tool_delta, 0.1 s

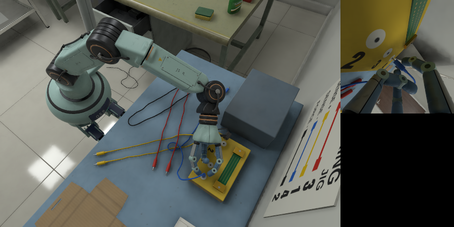R 65 680 167, -11 47 -88, 4 -88 -48, 28, tips 0 28 102, 17 9 146, -17 10 147. Base. Camera 744, -6 87 49, 100 6 0

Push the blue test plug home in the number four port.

R498509499510508499501t500500499i500500500m500500500 B500500500
